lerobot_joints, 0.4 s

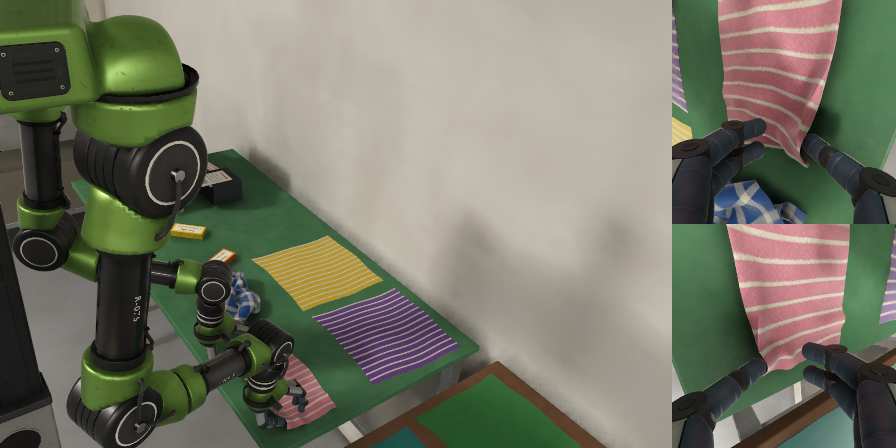R joints -17 -18 97 3 -87 16, 376 -149 36, 53 1 -85, 85 0 53, 32, tips 0 -25 145, 12 24 146, -12 24 147. L joints -32 -14 93 4 -87 32, 375 74 36, 53 0 -85, -85 0 -53, 32, tips 0 25 145, 12 -24 147, -12 -24 146. Torso joints 842. Base. Camera -150 -887 1071, 54 66 -52, 80 -59 9
{"right_j1.pos": -16.5, "right_j2.pos": -18.2, "right_j3.pos": 97.1, "right_j4.pos": 2.5, "right_j5.pos": -86.7, "right_j6.pos": 15.9, "right_grip.pos": 26, "right_thumb_x.pos": 0.0, "right_thumb_y.pos": -25.1, "right_thumb_z.pos": 145.1, "right_index_x.pos": 11.5, "right_index_y.pos": 24.3, "right_index_z.pos": 146.3, "right_middle_x.pos": -11.5, "right_middle_y.pos": 24.2, "right_middle_z.pos": 146.5, "left_j1.pos": -32.0, "left_j2.pos": -13.6, "left_j3.pos": 93.4, "left_j4.pos": 4.2, "left_j5.pos": -86.7, "left_j6.pos": 31.8, "left_grip.pos": 25, "left_thumb_x.pos": 0.0, "left_thumb_y.pos": 25.1, "left_thumb_z.pos": 145.5, "left_index_x.pos": 11.5, "left_index_y.pos": -23.9, "left_index_z.pos": 146.6, "left_middle_x.pos": -11.5, "left_middle_y.pos": -24.2, "left_middle_z.pos": 146.3, "t1.pos": 842.4, "forward.pos": 0.0, "left.pos": 0.0, "turn_left.pos": 0.0}

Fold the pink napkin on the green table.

{"right_j1.pos": -16.7, "right_j2.pos": -17.8, "right_j3.pos": 97.3, "right_j4.pos": 2.6, "right_j5.pos": -88.7, "right_j6.pos": 16.2, "right_grip.pos": 25, "right_thumb_x.pos": 0.0, "right_thumb_y.pos": -25.0, "right_thumb_z.pos": 145.1, "right_index_x.pos": 11.5, "right_index_y.pos": 24.8, "right_index_z.pos": 146.3, "right_middle_x.pos": -11.5, "right_middle_y.pos": 23.9, "right_middle_z.pos": 146.3, "left_j1.pos": -31.3, "left_j2.pos": -13.2, "left_j3.pos": 93.7, "left_j4.pos": 5.1, "left_j5.pos": -88.4, "left_j6.pos": 31.1, "left_grip.pos": 25, "left_thumb_x.pos": 0.0, "left_thumb_y.pos": 24.6, "left_thumb_z.pos": 145.5, "left_index_x.pos": 11.5, "left_index_y.pos": -24.4, "left_index_z.pos": 146.2, "left_middle_x.pos": -11.5, "left_middle_y.pos": -24.2, "left_middle_z.pos": 146.2, "t1.pos": 842.4, "forward.pos": 0.0, "left.pos": 0.1, "turn_left.pos": 0.0}
